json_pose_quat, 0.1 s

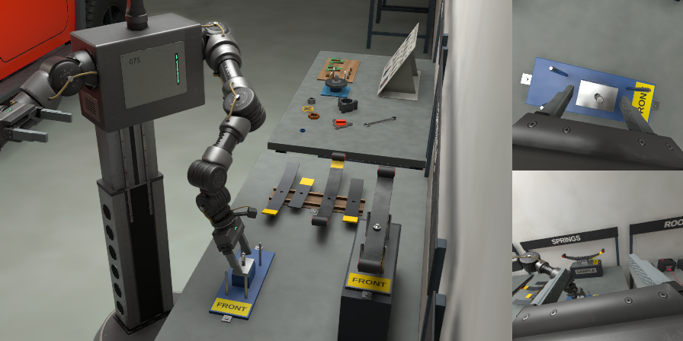R 435 -429 574, 75 66 -7, 66 -75 6, 110. L 563 -5 79, 32 23 -92, 59 -80 0, 84. Camera 1709 -862 1169, -69 54 -49, 62 78 0
{"right": {"position": [0.435, -0.429, 0.574], "rotation": [0.221, -0.676, -0.279, -0.645], "gripper": 0.110}, "left": {"position": [0.563, -0.005, 0.079], "rotation": [0.061, -0.931, -0.307, -0.190], "gripper": 0.084}}

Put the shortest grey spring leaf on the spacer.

{"right": {"position": [0.435, -0.428, 0.574], "rotation": [0.220, -0.676, -0.279, -0.645]}, "left": {"position": [0.562, -0.002, 0.123], "rotation": [0.063, -0.926, -0.323, -0.185]}}
